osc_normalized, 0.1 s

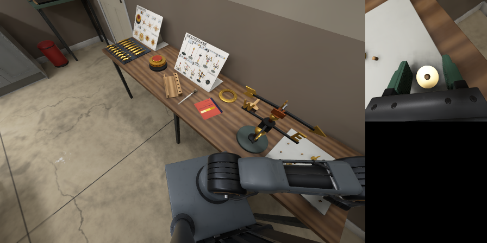R -86 -604 39, 8 -73 -68, -99 -11 0, 56. Base. Camera 7 151 786, 52 -12 -84, -22 -98 0

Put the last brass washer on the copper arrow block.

[0.000, 0.000, 0.000, 0.000, 0.000, 0.000, 0.66, 0.000, 0.000, 0.000]
